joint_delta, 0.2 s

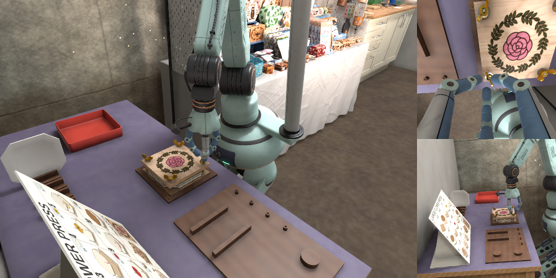R joints -31 -4 130 -9 44 161, 266 159 87, 0 0 -100, -56 -83 0, 20, tips 0 -18 146, 16 9 146, -15 9 146. Torso joints 149. Base. Camera 690 650 560, -56 -62 -54, -75 66 1

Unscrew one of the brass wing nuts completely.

R500503502499495499499t500500500i500500500m500500500 B500500500
